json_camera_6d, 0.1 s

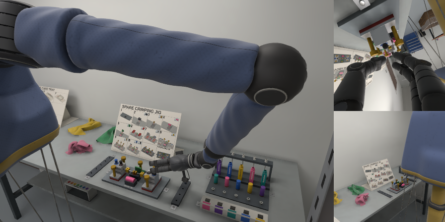R -51 256 1005, -81 25 53, -56 -8 -83, 15, tips 0 -19 177, 15 19 178, -15 18 178. Base. Camera 1543, -3 -92 -38
{"arm": {"position": [-0.051, 0.256, 1.005], "rotation": [0.159, 0.966, -0.206, -0.559, -0.084, -0.825], "gripper": 0.015, "thumb": [0.000, -0.019, 0.177], "index": [0.015, 0.019, 0.178], "middle": [-0.015, 0.018, 0.178]}, "base": [0.000, 0.000, 0.000]}

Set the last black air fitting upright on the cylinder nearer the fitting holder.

{"arm": {"position": [-0.051, 0.260, 1.006], "rotation": [0.114, 0.970, -0.214, -0.614, -0.101, -0.783], "gripper": 0.015, "thumb": [0.000, -0.019, 0.177], "index": [0.015, 0.019, 0.178], "middle": [-0.015, 0.018, 0.178]}, "base": [0.000, 0.000, 0.000]}
